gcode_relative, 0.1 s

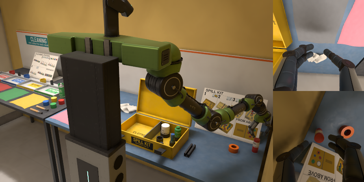R 678 -572 947, 0 0 -100, -55 84 0, 52, tips 0 -35 145, 12 34 147, -12 34 146. L 480 443 1042, 18 0 -98, 0 100 0, 26, tips 0 22 146, 12 -21 147, -12 -21 147. Base. Camera -759 -637 1736, 78 51 -38, 54 -84 -1

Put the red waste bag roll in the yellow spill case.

T1 G91 G1 X1.0 Y-0.4 Z-4.3 A0.0 B0.0 C0.0 S52.3
T2 G91 G1 X0.0 Y0.0 Z0.0 A0.0 B0.0 C0.0 S26.6
